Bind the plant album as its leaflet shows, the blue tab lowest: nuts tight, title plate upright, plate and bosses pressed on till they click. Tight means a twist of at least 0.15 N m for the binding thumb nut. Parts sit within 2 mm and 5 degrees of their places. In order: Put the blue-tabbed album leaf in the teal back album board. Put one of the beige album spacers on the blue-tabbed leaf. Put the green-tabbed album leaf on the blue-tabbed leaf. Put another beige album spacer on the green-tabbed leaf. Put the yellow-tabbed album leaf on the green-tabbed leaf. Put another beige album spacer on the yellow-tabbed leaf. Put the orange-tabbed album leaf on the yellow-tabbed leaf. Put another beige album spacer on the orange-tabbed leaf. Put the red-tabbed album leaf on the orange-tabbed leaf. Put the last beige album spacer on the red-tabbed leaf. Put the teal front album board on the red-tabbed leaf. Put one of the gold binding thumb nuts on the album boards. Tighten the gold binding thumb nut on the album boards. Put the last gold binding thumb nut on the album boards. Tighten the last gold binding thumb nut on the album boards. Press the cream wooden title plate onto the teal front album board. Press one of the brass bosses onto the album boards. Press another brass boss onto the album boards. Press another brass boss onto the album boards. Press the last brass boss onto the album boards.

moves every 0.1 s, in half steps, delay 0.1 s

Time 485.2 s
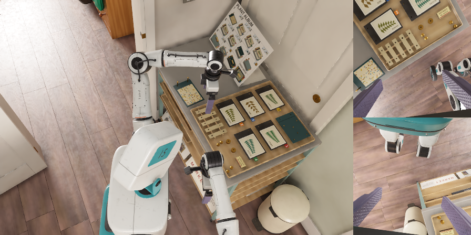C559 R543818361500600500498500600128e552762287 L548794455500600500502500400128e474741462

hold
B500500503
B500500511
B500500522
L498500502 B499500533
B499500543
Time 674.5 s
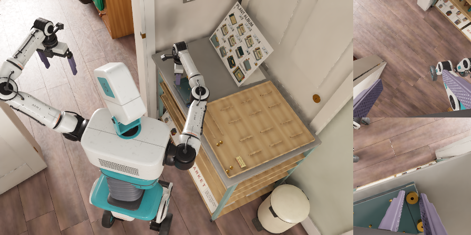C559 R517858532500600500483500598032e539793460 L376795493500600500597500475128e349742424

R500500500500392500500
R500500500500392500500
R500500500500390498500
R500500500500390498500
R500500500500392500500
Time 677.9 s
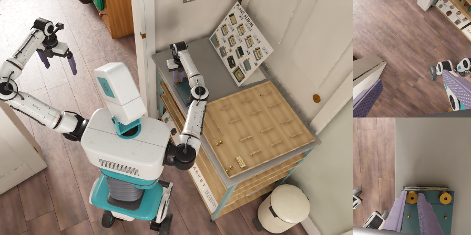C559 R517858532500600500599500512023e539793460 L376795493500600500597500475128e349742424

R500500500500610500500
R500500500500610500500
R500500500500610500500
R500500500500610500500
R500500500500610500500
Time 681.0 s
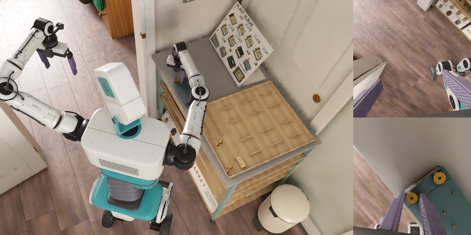C559 R517859532500600500599500487031e539793460 L376795493500600500597500475128e349742424

R500500500500390500500
R500500500500390500500
R500500500500390500500
R500500500500392500500
R500500500500392500500
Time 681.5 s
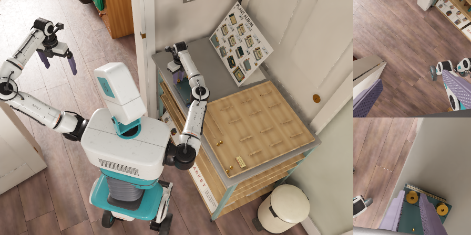C559 R517858532500600501561499579031e540793459 L376795493500600500597500475128e349742424

R500500500500390500500
R500500500500390500500
R500500500500390500500
R500500500500390500500
R500500500500392498500
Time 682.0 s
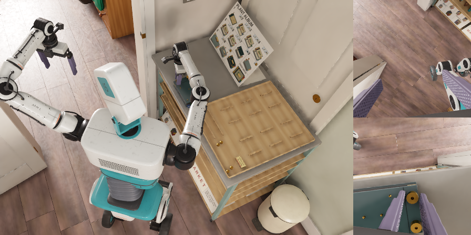C559 R517858532500600501462499592031e540793459 L376795493500600500597500475128e349742424

R500500500500392498500
R500500500500390500500
R500500500500390500500
R500500500500390498500
R500500500500398498500
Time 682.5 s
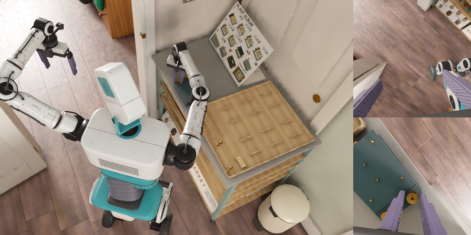C559 R517859532500600501401500514031e540793459 L376795493500600500597500475128e349742424

R500500500500438500500
R500500500500478500500
hold
R500500500500500500481
hold
hold
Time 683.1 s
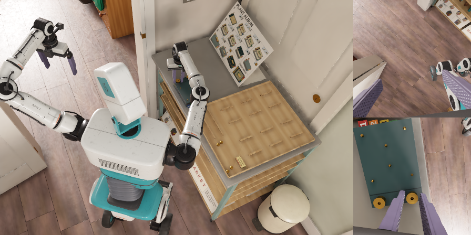C559 R517859532500600501401500485031e540793459 L376795493500600500597500475128e349742424

hold
hold
hold
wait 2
R500500500500542500500
R500500500500586500500
